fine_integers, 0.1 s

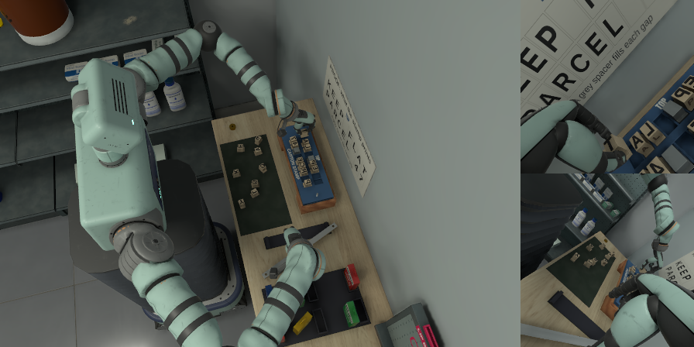R 397 -234 178, 0 0 -100, 9 100 0, 60, tips 13 -11 103, 13 88 104, 5 36 63. L 560 155 114, 0 0 -100, -100 1 0, 7, tips 14 -25 104, 13 -51 105, 6 -37 53. Base. Camera 276 -570 1321, 7 45 -89, 97 -24 -4
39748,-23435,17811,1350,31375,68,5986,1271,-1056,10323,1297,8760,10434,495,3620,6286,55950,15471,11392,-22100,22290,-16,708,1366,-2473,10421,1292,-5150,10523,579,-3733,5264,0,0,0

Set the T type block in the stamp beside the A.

39759,-23447,17801,1350,31378,92,6007,1258,-1031,10331,1368,8898,10427,496,3619,6275,55960,15512,10891,-22039,22346,-2,0,1466,-3381,10198,1400,-4257,10238,577,-3737,5259,0,-18,-2
